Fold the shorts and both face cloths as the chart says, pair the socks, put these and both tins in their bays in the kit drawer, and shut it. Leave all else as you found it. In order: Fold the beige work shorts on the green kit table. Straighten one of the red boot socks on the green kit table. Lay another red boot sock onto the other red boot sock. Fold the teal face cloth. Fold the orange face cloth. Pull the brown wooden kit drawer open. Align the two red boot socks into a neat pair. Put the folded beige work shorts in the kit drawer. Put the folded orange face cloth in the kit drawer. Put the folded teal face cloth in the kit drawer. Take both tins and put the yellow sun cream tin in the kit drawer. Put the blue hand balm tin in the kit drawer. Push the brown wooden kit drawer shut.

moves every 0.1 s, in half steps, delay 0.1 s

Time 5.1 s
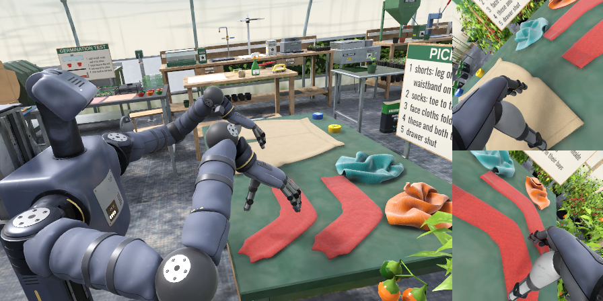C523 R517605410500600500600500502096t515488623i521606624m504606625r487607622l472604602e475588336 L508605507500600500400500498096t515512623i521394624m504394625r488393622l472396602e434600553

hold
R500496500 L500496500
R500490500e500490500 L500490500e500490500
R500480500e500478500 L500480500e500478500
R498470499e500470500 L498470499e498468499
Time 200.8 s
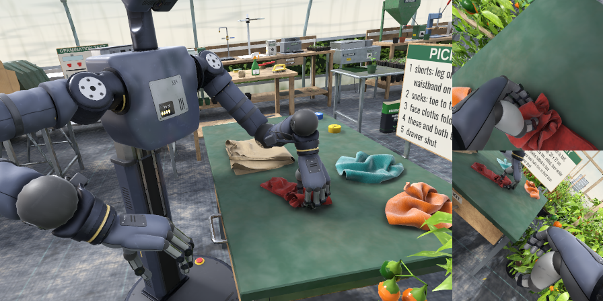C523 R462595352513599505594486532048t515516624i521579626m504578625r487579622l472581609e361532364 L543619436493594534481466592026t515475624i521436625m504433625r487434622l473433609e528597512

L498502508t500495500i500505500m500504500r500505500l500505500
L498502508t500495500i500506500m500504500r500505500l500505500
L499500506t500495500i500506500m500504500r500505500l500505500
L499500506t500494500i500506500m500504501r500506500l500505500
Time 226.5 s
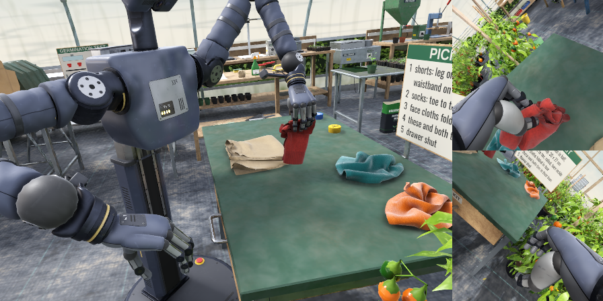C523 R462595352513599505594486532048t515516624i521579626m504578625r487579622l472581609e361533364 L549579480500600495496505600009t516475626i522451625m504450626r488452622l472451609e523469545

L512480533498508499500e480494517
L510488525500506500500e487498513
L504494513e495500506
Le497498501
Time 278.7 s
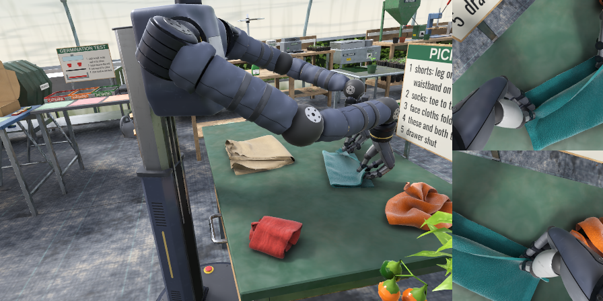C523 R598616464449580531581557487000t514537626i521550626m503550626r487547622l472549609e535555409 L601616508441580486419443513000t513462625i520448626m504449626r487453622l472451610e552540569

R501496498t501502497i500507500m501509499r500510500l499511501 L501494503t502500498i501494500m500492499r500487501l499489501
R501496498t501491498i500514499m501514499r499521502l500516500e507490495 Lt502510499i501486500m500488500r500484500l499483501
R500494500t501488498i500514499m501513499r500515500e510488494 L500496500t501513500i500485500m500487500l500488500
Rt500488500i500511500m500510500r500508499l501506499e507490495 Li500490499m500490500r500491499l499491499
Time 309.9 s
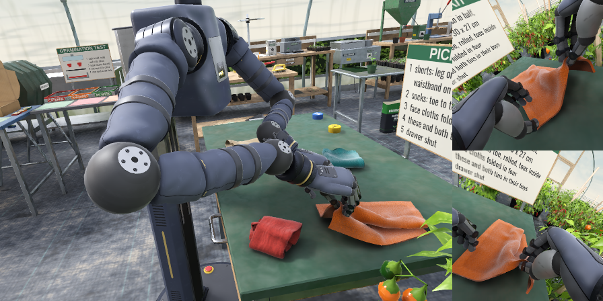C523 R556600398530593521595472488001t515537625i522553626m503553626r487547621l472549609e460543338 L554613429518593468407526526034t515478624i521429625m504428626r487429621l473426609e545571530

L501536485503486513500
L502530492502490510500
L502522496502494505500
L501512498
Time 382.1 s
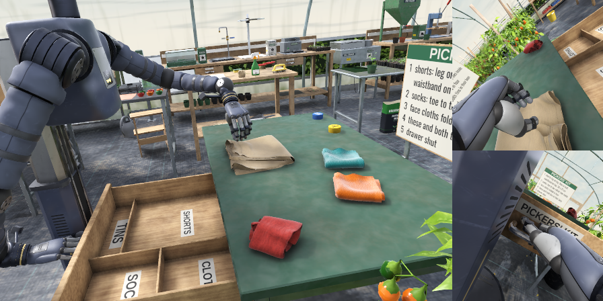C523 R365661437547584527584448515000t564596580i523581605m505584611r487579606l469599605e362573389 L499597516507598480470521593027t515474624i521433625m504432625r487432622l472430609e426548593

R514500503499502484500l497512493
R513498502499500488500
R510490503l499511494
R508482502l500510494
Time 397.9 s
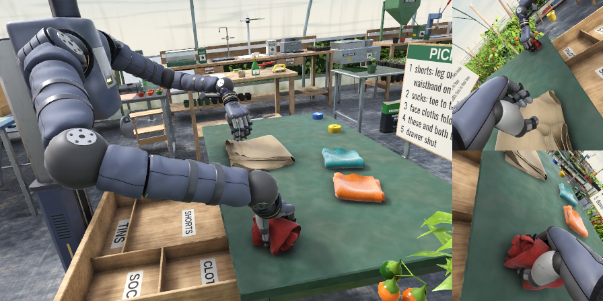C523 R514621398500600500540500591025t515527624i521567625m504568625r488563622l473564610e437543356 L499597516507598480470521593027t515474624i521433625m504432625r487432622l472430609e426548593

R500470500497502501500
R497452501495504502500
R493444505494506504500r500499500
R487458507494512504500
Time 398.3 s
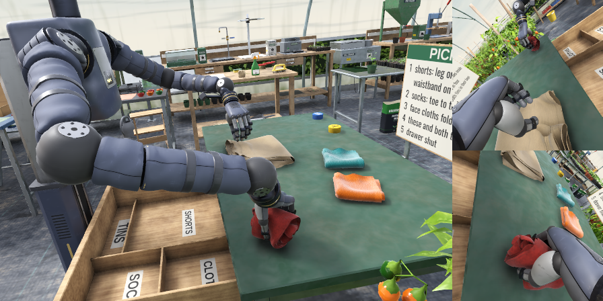C523 R514613398499600497542503591025t515527624i521567625m504568625r488562622l473564610e436539354 L499597516506598480470521593027t515474624i521433625m504432625r487432622l472430609e427548593

R484478510496518504500l500499500
R477490515496522504500
R467496521496526503500
R456498529496526503500
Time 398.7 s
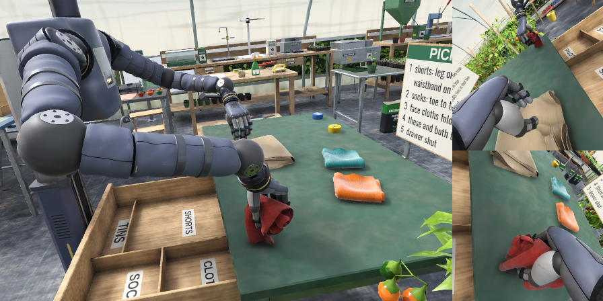C523 R509609400495600494555508583025t515527624i521567625m504568625r488562622l472564610e434534350 L499597516506598480470521593027t515474624i521433625m504432625r487432622l472430609e427548593

R450496533498526504500
R445496533498528504500
R444498532496528503500
R444498528496528503500
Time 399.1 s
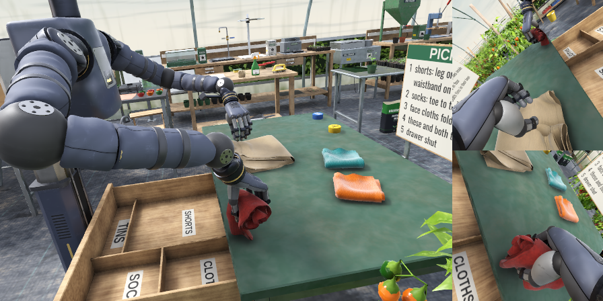C523 R498608407492599493570511570025t515527624i521567625m504568625r488562622l472563610e429529347 L499597516506598480470521593027t515474624i521433625m504432625r487432622l472430609e427548593

R442500518498528504500
R442502509499526502500
R443502503499524502500
R443506498500522500500
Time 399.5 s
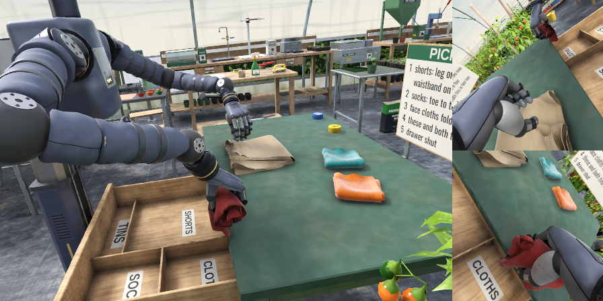C523 R485608411489599493583513555025t515527624i521567625m504568625r488562622l472563610e424525344 L499597516506598480470521593027t515474624i521433625m504432625r487432622l472430609e427548593

R443512498501522498500
R439516496501520498500
R437520495501520498500
R436524495501520498500
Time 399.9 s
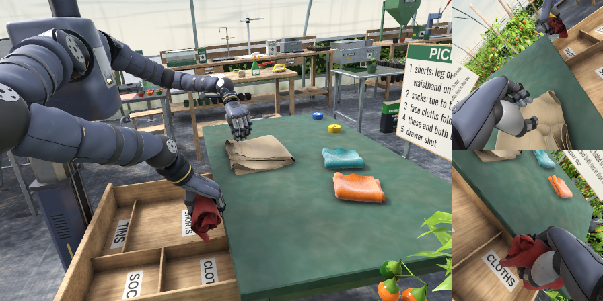C523 R472611410489599495590512541025t515527624i521567625m504568625r488562622l472563610e419521342 L499597516506598480470521593027t515474624i521433625m504432625r487432622l472430609e427548593

R434526494501520498500
R436526490501520498500
R442524491502518496500
R454520493501514498500
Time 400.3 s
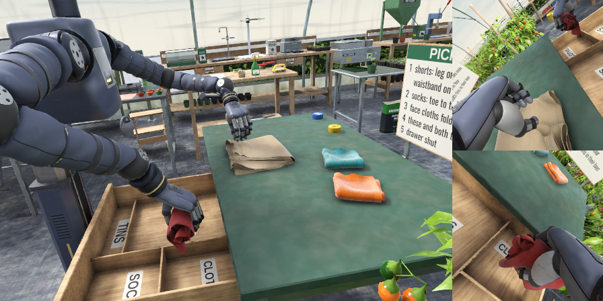C523 R458617408490600497596510527025t515527624i521567625m504568625r488562622l472563610e416519341 L499597516506598480470521593027t515474624i521433625m504432625r487432622l472430609e426548593

R468514493500510500500
R484506496
R496502498
R500500500
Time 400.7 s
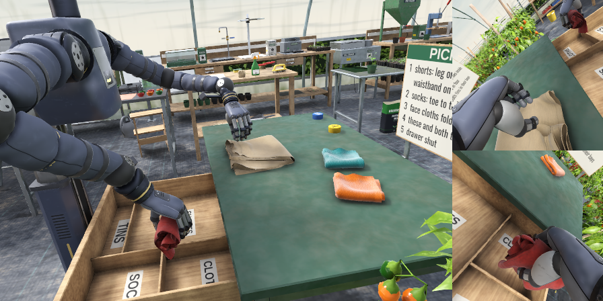C523 R452619407491600498597509521025t515527624i521567625m504568625r488562622l472563610e415519341 L499597516507598480470521593027t515474624i521433625m504432625r487432622l472430609e426548593

hold
hold
hold
hold
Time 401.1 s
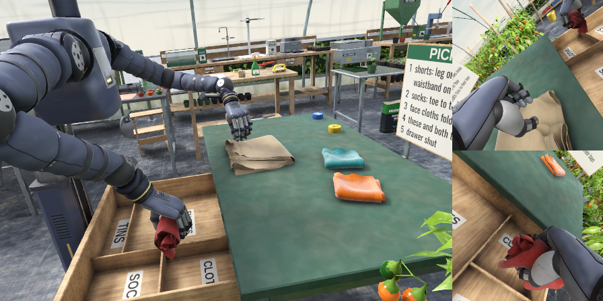C523 R451619407491600498597509521025t515527624i521567625m504568625r488562622l472563610e415519341 L499597516507598480470521593027t515474624i521433625m504432625r487432622l472430609e426548593

hold
hold
hold
hold
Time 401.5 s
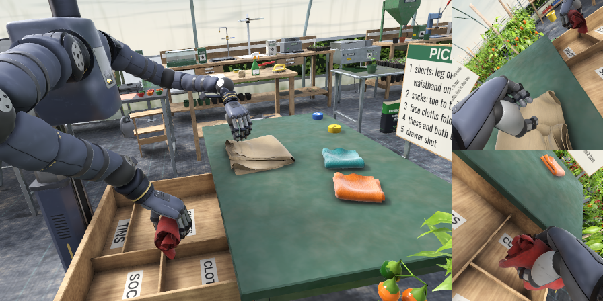C523 R452619407491600498597509521025t515527624i521567625m504568625r488562622l472563610e415519341 L499597516507598480470521593027t515474624i521433625m504432625r487432622l472430609e426548593

hold
R500500500501500498500
hold
hold
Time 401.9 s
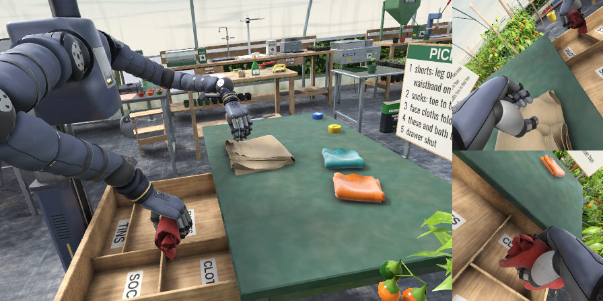C523 R452619407492600499597509521025t515527624i521567625m504568625r488562622l472563610e415519341 L499597516507598480470521593027t515474624i521433625m504432625r487432622l472430609e426548593

hold
hold
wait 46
R490500497498502499500
R478500496499502497500
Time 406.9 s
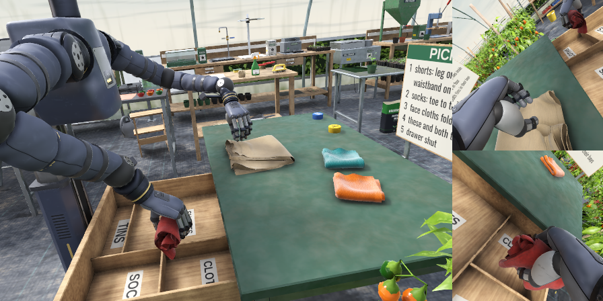C523 R452619407492600498597508521025t515527624i521567625m504568625r488562622l472563610e415519341 L499597516507598480470521593027t515474624i521433625m504432625r487432622l472430609e426548593

R463502493500502496500
R455506491501504494500
R452510489502504492500
R452512489502504492500
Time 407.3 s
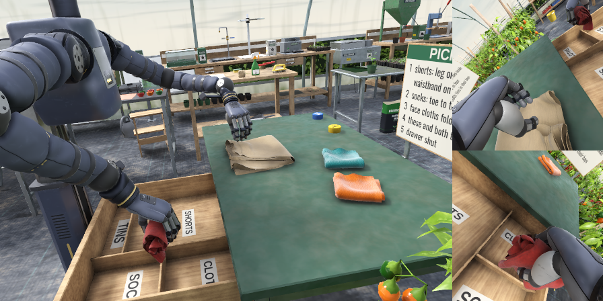C523 R443620406496600499598505519025t515527624i521567625m504568625r488562622l472563610e414518341 L499597516507598480470521593027t515474624i521433625m504432625r487432622l472430609e426548593

R455516491501504494500
R462518492501504494500
R466520492502504492500
R471522495502504492500
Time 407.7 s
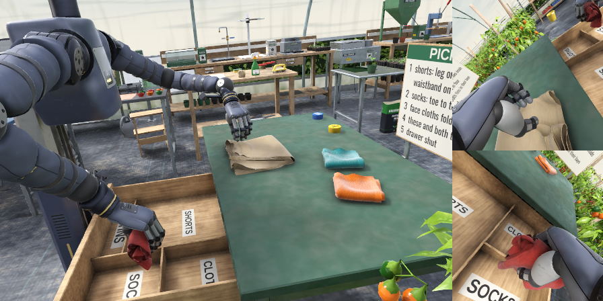C523 R434624403501600500599499516025t515527624i521567625m504568625r488562622l472563610e412520341 L499597516506598480470521593027t515474624i521433625m504432625r487432622l472430609e426548593

R478528496502504492500
R482536496502502492500
R484544496502502492500e493544510
R488550496500502491500e489550513
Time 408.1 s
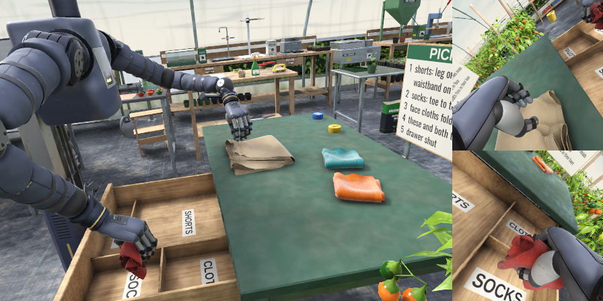C523 R430631402508600502599492514025t515527624i521567625m504568625r488562622l472563610e409526342 L499597516507598480470521593027t515474624i521433625m504432625r487432622l472430609e426548593

R487548498500502491500
R481546497
R479542496
R477540497500500504500
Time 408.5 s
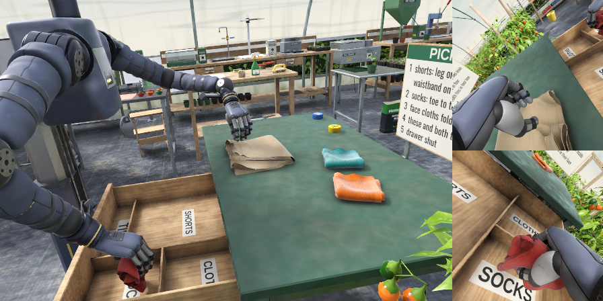C523 R427642402513599502598487512025t515527624i521567625m504568625r488562622l472563610e406537344 L499597516507598480470521593027t515474624i521433625m504432625r487432622l472430609e427548593

R475536496498500508500
R473534496497500510500
R470530496499500511500
R470524496498500513500
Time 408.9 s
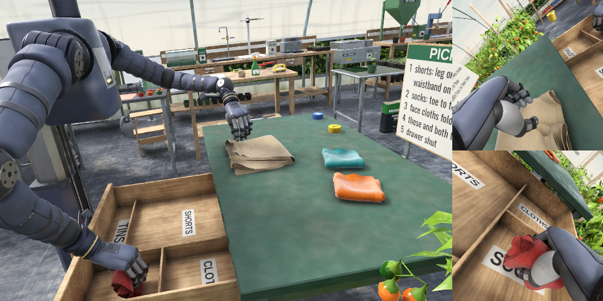C523 R421650401507600501599493512025t515527624i521567625m504568625r488562622l472563610e404542346 L499597516507598480470521593027t515474624i521433625m504432625r487432622l472430609e427548593

R478516496499500511500
R483510498498500508500
R492506498
hold
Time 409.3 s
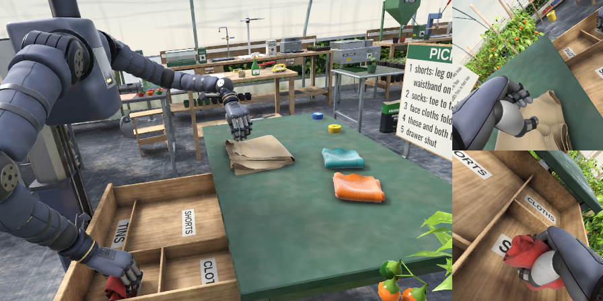C523 R416653400500600500599500512025t515527624i521567625m504568625r488562622l472563610e403543347 L499597516507598480470521593027t515474624i521433625m504432625r487432622l472430609e427548593

R500500500
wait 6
Rt500498501i500503501m500502501r499503500l500503500
Rt499485502i500515502m500515502r499518502l499517501
R502502501t500471501i500529501m500526501r500534501l499530498
Rt500470499i500526499m500529499r501528500l498527496
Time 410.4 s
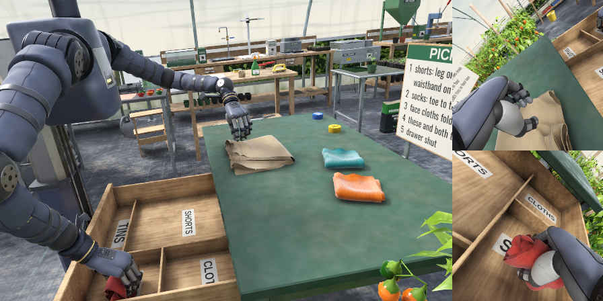C523 R416653400500600500599500512034t515523626i521572627m504572627r487567623l472569610e403543347 L499597516507598480470521593027t515474624i521433625m504432625r487432622l472430609e427548593

R500500500i500519498r501516499l501515495
Rt500491498r500511498l501509496
Rl501507497
Rl500507497
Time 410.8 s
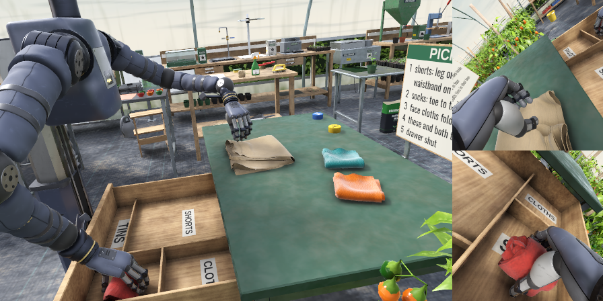C523 R416653400500600500599500512092t515493625i521601626m504600626r488597623l472594607e403544347 L499597516507598480470521593027t515474624i521433625m504432625r487432622l472430609e427548593

hold
hold
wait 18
R500490500
R500480500
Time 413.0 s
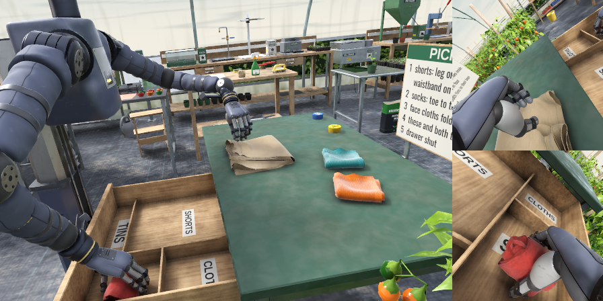C523 R416653400500600500599500512094t515492624i521602626m504601626r487602622l472600605e403544347 L499597516507598480470521593027t515474624i521433625m504432625r487432622l472430609e427548593

R500468500
R500460500
R502454501
R502450501
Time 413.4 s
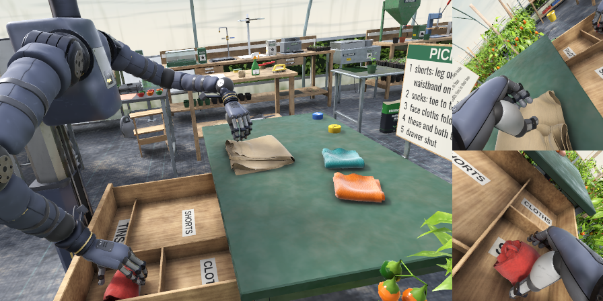C523 R416646400500600499599500512094t515492624i521602626m504601626r487602622l472600605e404539345 L499597516507598480470521593027t515474624i521433625m504432625r487432622l472430609e427548593

R502450501
R504450502503498499500
R506450505502498496500
R511452510
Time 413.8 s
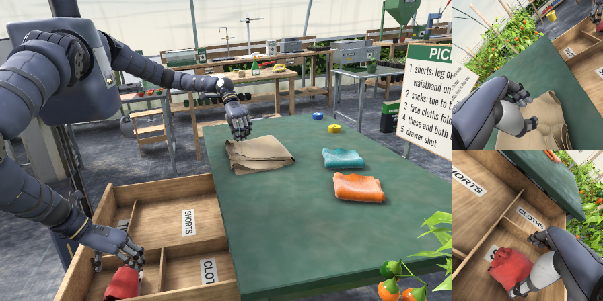C523 R417634400501600500599499513094t515492624i521602626m504601626r487602622l472600605e406530342 L499597516507598480470521593027t515474624i521433625m504432625r487432622l472430609e427548593

R513456515501498498500
R514462516502498496500
R512470513
R509480509
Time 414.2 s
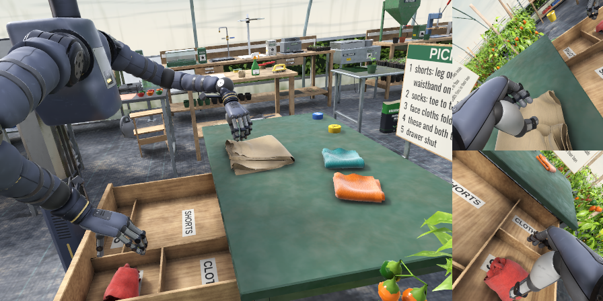C523 R420625404503600501599497514094t515492624i521602626m504601626r487602622l472600605e408525341 L499597516507598480470521593027t515474624i521433625m504432625r487432622l472430609e427548593

R504490504
hold
hold
hold
R512498508t500509500i500494500m500492500r500492500l500493503 L501498507502496501500t500509500i500491500m500492500r500491500l500491500
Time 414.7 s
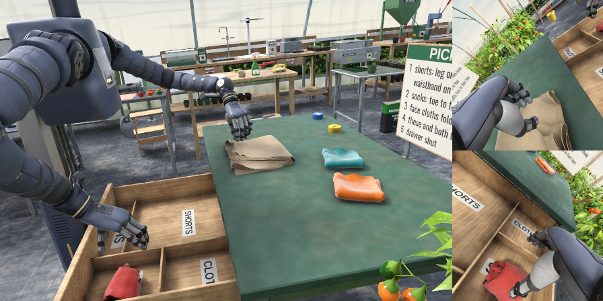C523 R420623404503600501599497514094t515492624i521602626m504601626r487602622l472600605e409523341 L499597516507598480470521593027t515474624i521433625m504432625r487432622l472430609e427548593

R528494516t500513500i500491500m500489500r500489500l500490504 L501496516503492504500t500510500i500490500m500490500r500490500
R546488525503498499500t500512500i500490499m500489500r500489500l500489504 L503494526504486504500m500492500l500492500
R558484531t500511500i500491500m500488500r500489500l500488501 L505494534504482506500
R569482537503498499500t500512500i500489500m500488500r500488500 L507492539505480507500
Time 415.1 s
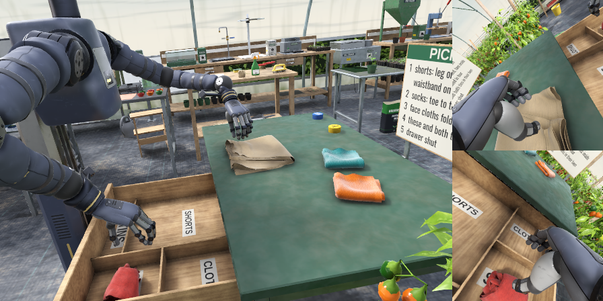C523 R428621409503600502599497515070t515505624i521591625m504589626r488590622l473586610e410524341 L500597521505598483462518591045t515483624i521423625m504423625r487423622l472421609e425547595

R572480543504498500500t500505500i500489500m500490500r500489500 L509490540505478507500
R572480545504498502500t500503500i500491500r500495500 L508488538505478507500
R570478544504498502500t500503500r500497500 L510488534507478508500
R569476546504498500500e523530512 L511490532507476508500
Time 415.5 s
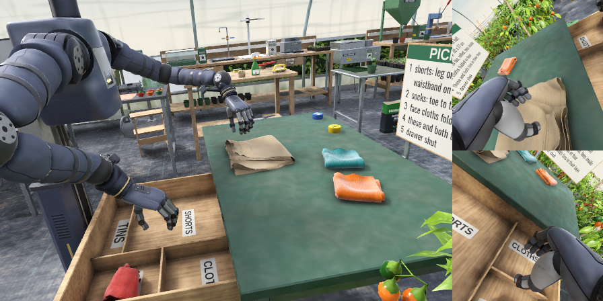C523 R443617418502600505599497516050t515513625i521578626m504578626r488579622l473580609e412527342 L501594529502599487446512584046t515484624i521423625m504423625r487422622l472420609e423543598

R568478547t500502500i500498500m500499500 L511490532507476508500
R565476548503498499500t500501500i500500499 L512488530505478507500
R563476549504496502500i500501500 L513488527504480506500
R563476549504496502500 L514486525502480505500
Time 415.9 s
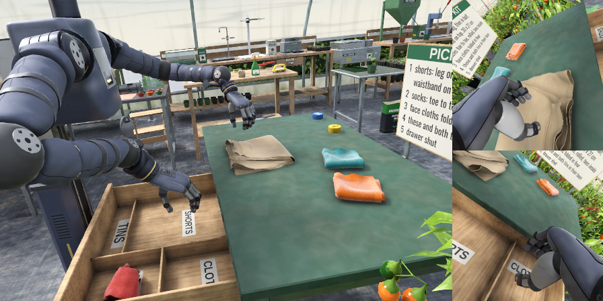C523 R458612429502600507598497518046t515516625i521576625m504577626r488578622l473580609e417535345 L504592536498600492432505573046t515484624i521423625m504423625r487422622l472420609e422540600

R561474553504496502500 L515486523499480506500
R560472555503496504500 L515488523499480506500
R559472556503496504500 L516488521500480504500
R558472558503496504500e555536543 L519486521500482504500
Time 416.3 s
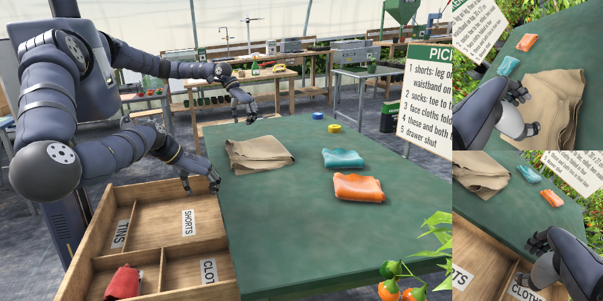C523 R472606441499600509598499521046t515516625i521578626m504577626r488578622l473580609e426545352 L507589541495599491422501562046t515484624i521423625m504423625r487422622l472420609e423538601

R555470559504496502500e559530547 L521484521500482504500
R555470559504496502500e558526549 L520484519499480506500
R555470561503496504500 L521486517499480506500
R555470561503496504500 L523484516498482504500
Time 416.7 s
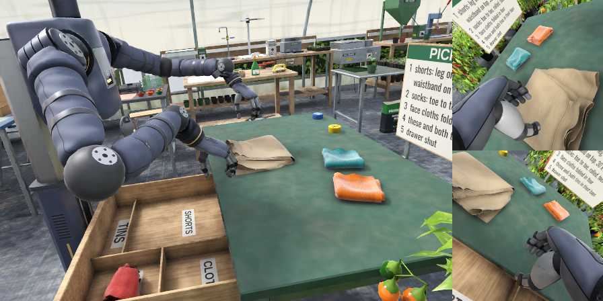C523 R484600454496599511597501524046t515516625i521578626m504577626r488578622l473580609e438552362 L511586546492599490413498550046t515484624i521423625m504423625r487422622l472420609e424537601

R555470559503496504500 L521484515498482504500
R555470559503496504500 L521484515500480504500
R556470557504496502500 L522484513500480504500
R556472557504498502500 L522486513498484504500e513488496
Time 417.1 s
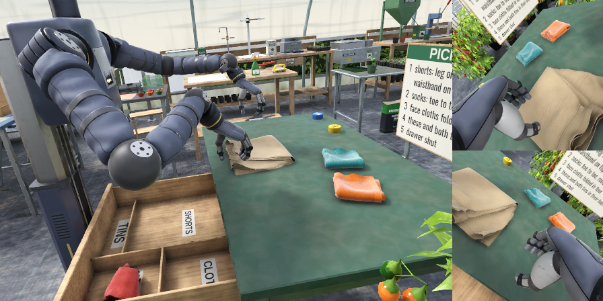C523 R496593468492599513596504527046t515516625i521578626m504577626r488578622l473580609e451556376 L516582549490599487407495536046t515484624i521423625m504423625r487422622l472420609e426535600

R556472557504498502500 L522486513499486502500
R558470558502498501500 L523484512497486501500
R559470556502498501500 L523486512497486501500
R559472556504498502500e544480560 L525484513499486502500
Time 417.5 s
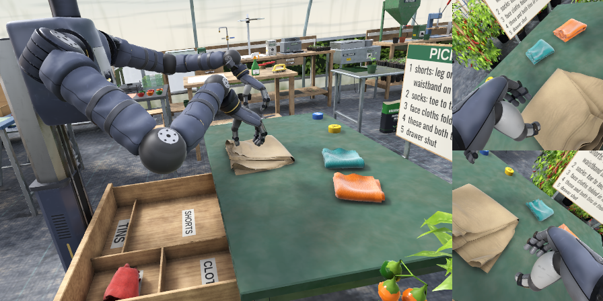C523 R509587480490598515595505529046t515516625i521578626m504577626r488578622l473580609e461555389 L521579552490598484403494526046t515484624i521423625m504423625r487422622l472420609e429533599

R556472557504498502500 L525484513499486502500
R556472557502498501500 L526484511497486501500
R557472556502498501500 L526484511497486501500
R559470556502498501500 L526484511497486501500
